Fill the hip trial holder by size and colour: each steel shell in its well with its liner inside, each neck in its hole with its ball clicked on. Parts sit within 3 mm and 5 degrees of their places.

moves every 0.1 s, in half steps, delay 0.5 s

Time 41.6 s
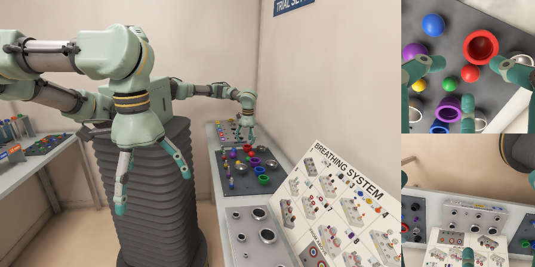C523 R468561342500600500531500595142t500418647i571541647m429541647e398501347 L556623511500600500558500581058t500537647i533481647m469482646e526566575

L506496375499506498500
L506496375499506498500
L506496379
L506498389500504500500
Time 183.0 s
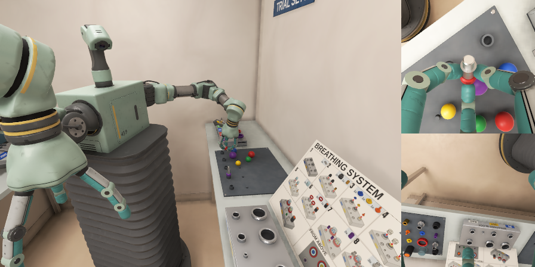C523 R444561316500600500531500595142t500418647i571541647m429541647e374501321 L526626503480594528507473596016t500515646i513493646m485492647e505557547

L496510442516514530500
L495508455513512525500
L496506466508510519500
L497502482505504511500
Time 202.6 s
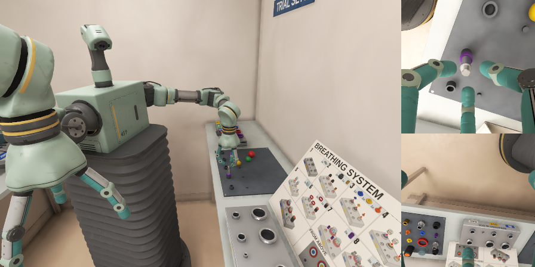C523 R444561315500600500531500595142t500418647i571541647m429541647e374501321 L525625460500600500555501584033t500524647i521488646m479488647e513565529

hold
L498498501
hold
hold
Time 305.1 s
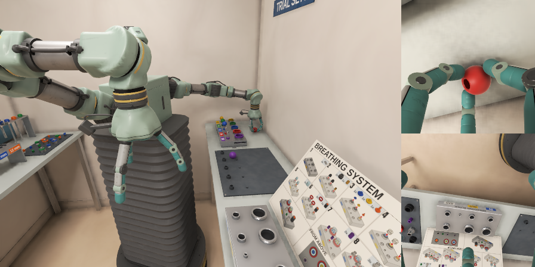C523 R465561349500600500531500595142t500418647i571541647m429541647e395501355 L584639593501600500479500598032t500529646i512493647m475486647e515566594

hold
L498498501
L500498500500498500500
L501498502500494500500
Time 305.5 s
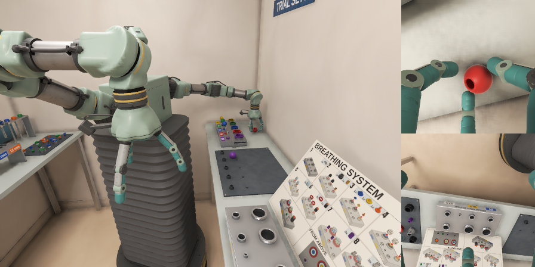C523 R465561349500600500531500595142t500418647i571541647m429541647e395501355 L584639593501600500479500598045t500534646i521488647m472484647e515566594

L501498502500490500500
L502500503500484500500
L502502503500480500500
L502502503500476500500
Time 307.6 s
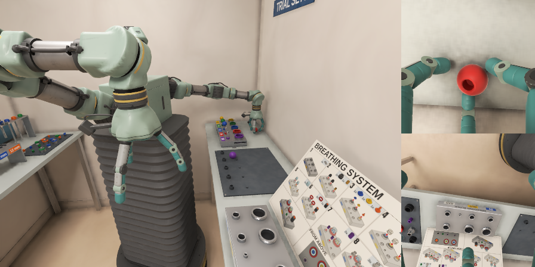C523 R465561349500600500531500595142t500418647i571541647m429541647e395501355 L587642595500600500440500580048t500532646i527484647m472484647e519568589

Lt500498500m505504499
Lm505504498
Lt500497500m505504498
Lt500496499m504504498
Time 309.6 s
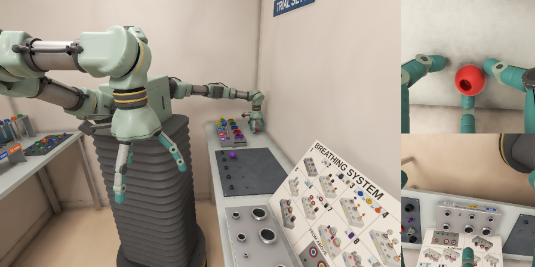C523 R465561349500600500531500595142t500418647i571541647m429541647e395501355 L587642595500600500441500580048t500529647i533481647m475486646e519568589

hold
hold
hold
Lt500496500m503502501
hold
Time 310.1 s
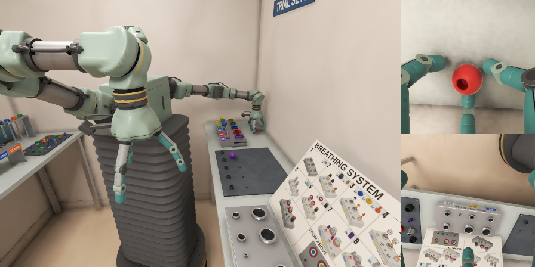C523 R465561349500600500531500595142t500418647i571541647m429541647e395501355 L588641596500600500441500580047t500529647i533481647m476486646e519568589

L496498501m502502500
hold
hold
hold
hold
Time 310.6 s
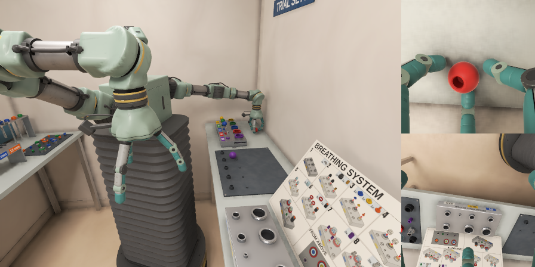C523 R465561349500600500531500595142t500418647i571541647m429541647e395501355 L588641597500600500441500580046t500528647i533481647m476486647e519568588

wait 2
L498496497
L495496493
L493496490
L492498488
L491498484
L491498484
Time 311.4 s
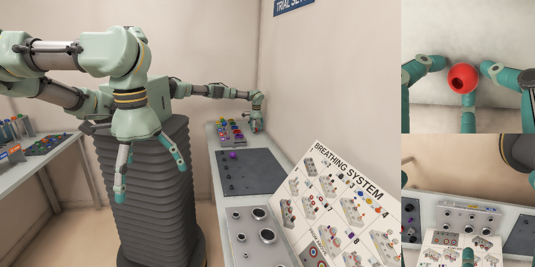C523 R465561349500600500531500595142t500418647i571541647m429541647e395501355 L588642597500600500441500580042t500525647i533481647m478488647e519568588

L490496485
L490496485
L489496484
L490498482
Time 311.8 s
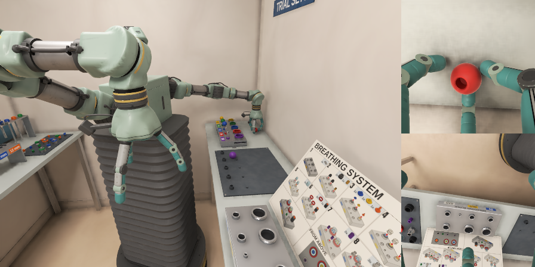C523 R465561349500600500531500595142t500418647i571541647m429541647e395501355 L587641596500600500441500580042t500525647i533481647m478488647e518568590

L490498482
L490498482
L490496482
L490496485
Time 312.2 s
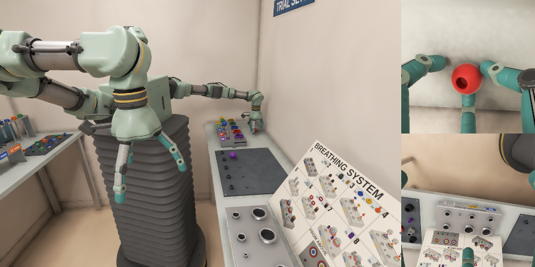C523 R465561349500600500531500595142t500418647i571541647m429541647e395501355 L586641593500600500441500580043t500525647i533481647m478488647e517568591

L490496485
L491498487
L493498486
L494498487
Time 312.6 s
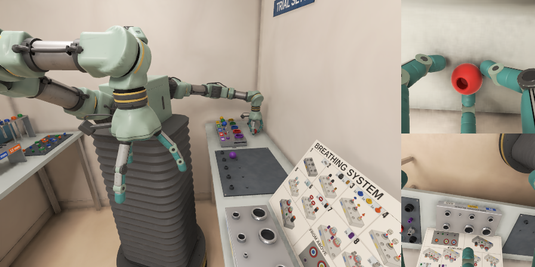C523 R465561349500600500531500595142t500418647i571541647m429541647e395501355 L585642590500600500441500580043t500525647i533481647m478488647e516568593

hold
hold
hold
L497500499
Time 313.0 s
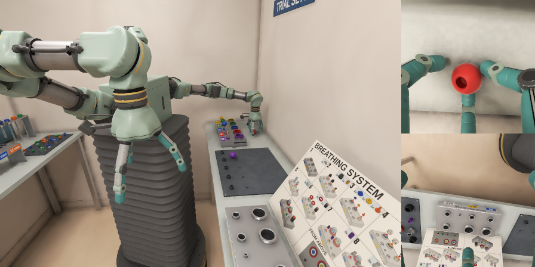C523 R465561349500600500531500595142t500418647i571541647m429541647e395501355 L583641587500600500441500580043t500525647i533481647m478488647e515568594

L498502501
L496502498
L495500493
L493498490
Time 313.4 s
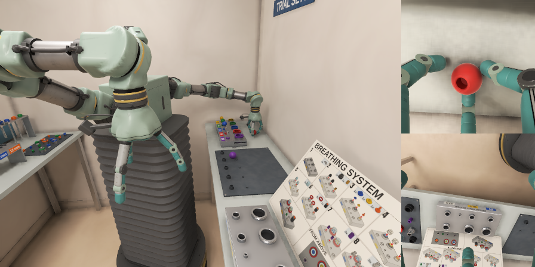C523 R465561349500600500531500595142t500418647i571541647m429541647e395501355 L583642585500600500441500580043t500525647i533481647m478488647e514568594

L492498488
L491496487
L493496486
L493496486
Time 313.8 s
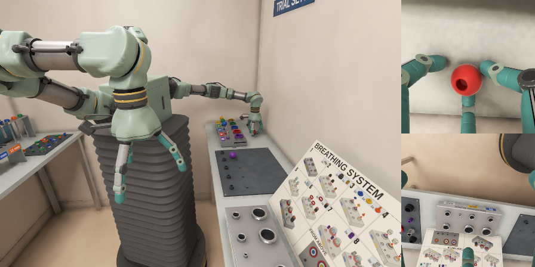C523 R465561349500600500531500595142t500418647i571541647m429541647e395501355 L583642586500600500441500580043t500525647i533481647m478488647e514568594

L491498484
L491498484
L491498484
L491496484
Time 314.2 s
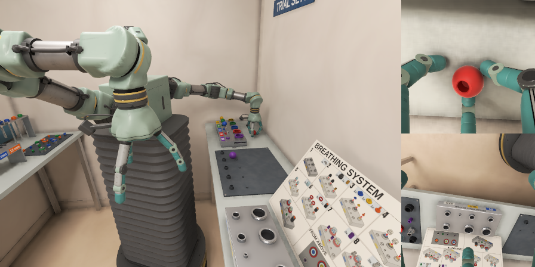C523 R465561349500600500531500595142t500418647i571541647m429541647e395501355 L582642583500600500441500581043t500525647i533481647m478488647e514568595

L490496485
L490498485
L490498485
L491498484
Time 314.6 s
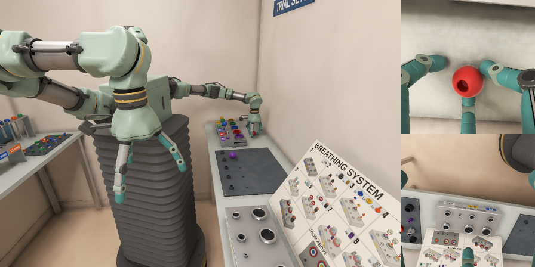C523 R465561349500600500531500595142t500418647i571541647m429541647e395501355 L581642581500600500441500580043t500525647i533481647m478488647e513568595

L493496486
L493498486
L492498488
L494498492
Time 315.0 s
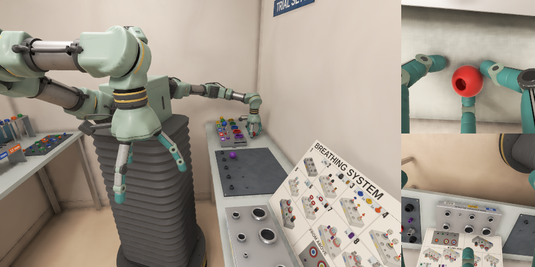C523 R465561349500600500531500595142t500418647i571541647m429541647e395501355 L579642578500600500441500580043t500525647i533481647m478488647e513568596

hold
hold
hold
L496496498
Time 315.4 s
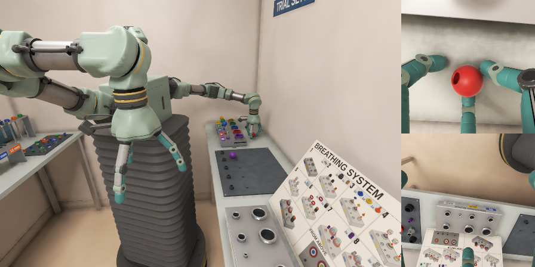C523 R465561349500600500531500595142t500418647i571541647m429541647e395501355 L578642575500600500441500580043t500525647i533481647m478488647e512568596

L497494495
L495492493
L494492492
L493490490
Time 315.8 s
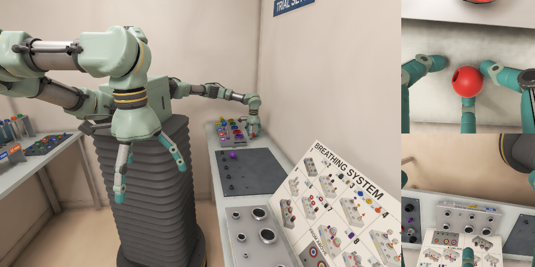C523 R465561349500600500531500595142t500418647i571541647m429541647e395501355 L578642574500600500441500580043t500525647i533481647m478488647e512568596

L492490488
L492490488
L491490487
L491490487
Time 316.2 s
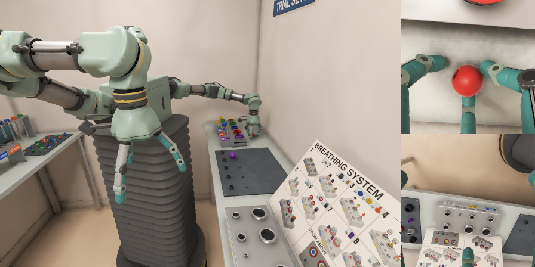C523 R465561349500600500531500595142t500418647i571541647m429541647e395501355 L578642573500600500441500580043t500525647i533481647m478488647e512568596

L492492488
L492492488
L494492487
L493492490
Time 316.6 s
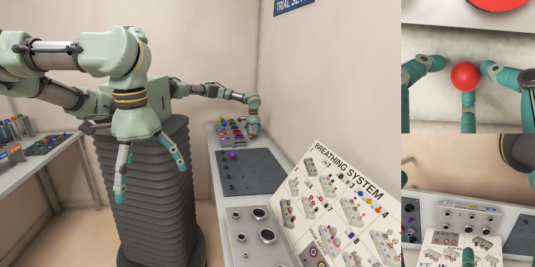C523 R465561349500600500531500595142t500418647i571541647m429541647e395501355 L577641571500600500441500580043t500525647i533481647m478488647e512568597

L494494492
hold
hold
hold
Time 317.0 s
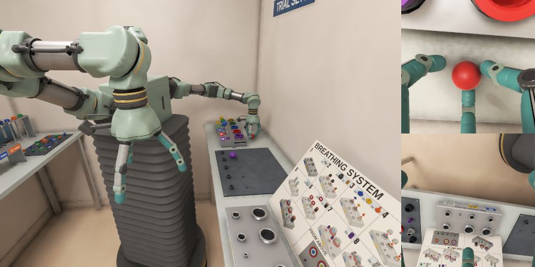C523 R465561349500600500531500595142t500418647i571541647m429541647e395501355 L576640569500600500441500580043t500525647i533481647m478488647e512567597

hold
hold
Lt500508500i495503500m494496500
L497498499
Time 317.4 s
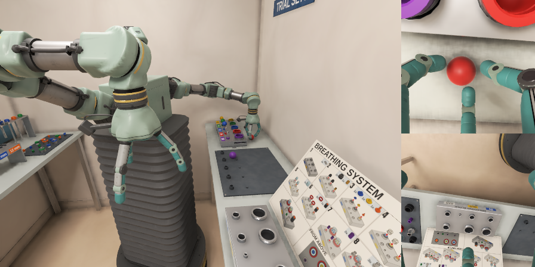C523 R465561349500600500531500595142t500418647i571541647m429541647e395501355 L575639567500600500441500580043t500525647i533481647m478488647e512567597

Li496502500
hold
L497498499m499499500
L496500498
L498502497
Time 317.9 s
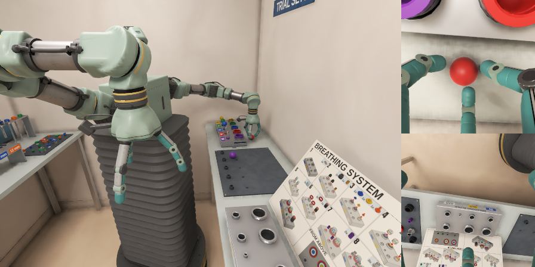C523 R465561349500600500531500595142t500418647i571541647m429541647e395501355 L575639567500600500441500580044t500526647i532482647m477487647e512567597

L497504495
L497506495
L497506495
L497504495
hold
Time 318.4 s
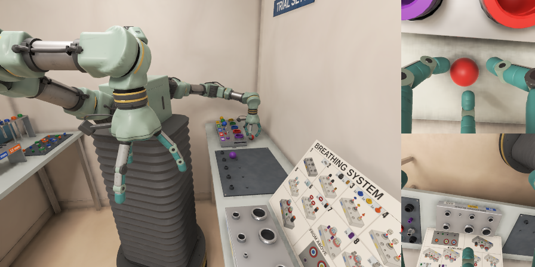C523 R465561349500600500531500595142t500418647i571541647m429541647e395501355 L575639567500600500441500580049t500533647i528484647m472484647e512567597

hold
hold
Lt500494500i495503500m505503500
hold
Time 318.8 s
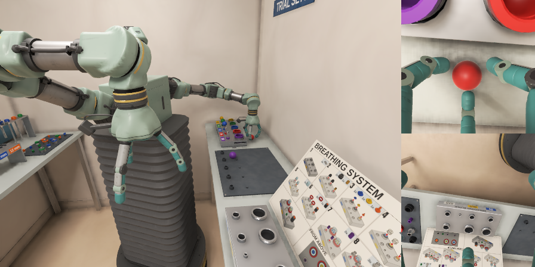C523 R465561349500600500531500595142t500418647i571541647m429541647e395501355 L574640566500600500441500580049t500533647i528484647m472484647e512568597

Lt500494500i495503500m505503500
Lt500494500i495503500m505503500
Lt500494500i495503500m505503500
Lt500497500i495503500m502501500
Lt500496498i495503498m505503498
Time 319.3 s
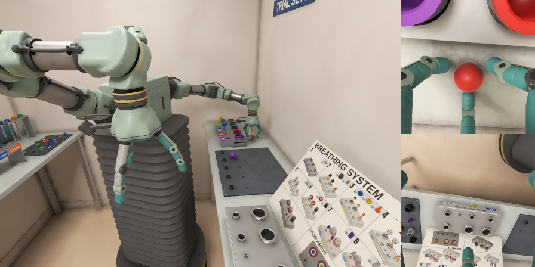C523 R465561349500600500531500595142t500418647i571541647m429541647e395501355 L574641566500600500441500580047t500531647i527484647m473484647e512568596

Lt500491496i490506495m511507495
Lt500487494i485509492m516510492
Li485509492m516510492
L498494501500502500500m516509492
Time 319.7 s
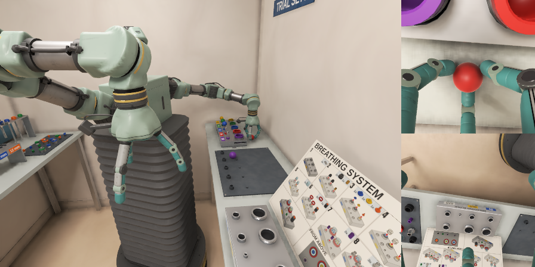C523 R465561349500600500531500595142t500418647i571541647m429541647e395501355 L574641566500600500441500580034t500524648i522487648m478487647e512568596

L498482501500506500500
L497468502500514500500
L496452501500522500500
L491438501500528500500
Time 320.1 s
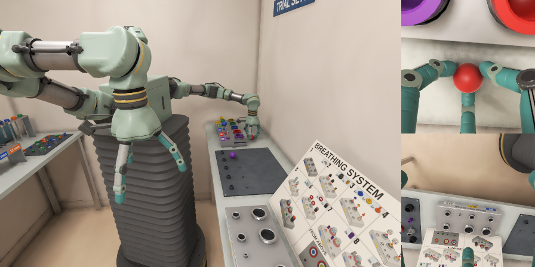C523 R465561349500600500531500595142t500418647i571541647m429541647e395501355 L574641566500600500441500580031t500523647i520488647m479488647e512568596

L484426501500534500500
L473422504500538500500
L460424508500540500500
L446434510500540500500
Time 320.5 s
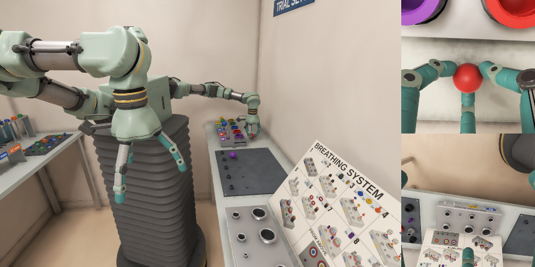C523 R465561349500600500531500595142t500418647i571541647m429541647e395501355 L574638566500600500445500584031t500523646i520488646m479488647e512567597

L432448511500540500500
L421464513500540500500
L417478514500540500500i484507493
L413488514500540500500
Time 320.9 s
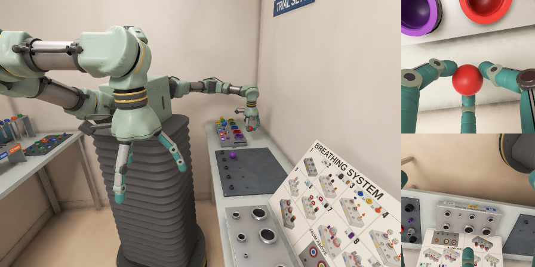C523 R465561349500600500531500595142t500418647i571541647m429541647e395501355 L571625566500600500464500593030t500522646i520489646m479489646e510561600

L413496514498540501500
L413498514498540501500
L417500514499538503500
L426502512501534502500
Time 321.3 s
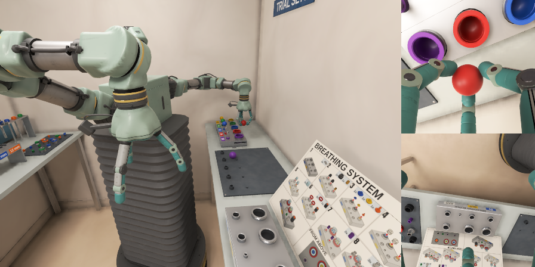C523 R465561349500600500531500595142t500418647i571541647m429541647e395501355 L559616568501600500489500599030t500522646i520489646m479489646e502556607

L441504509500528500500
L459504507500520500500m516507493
L478502503
hold
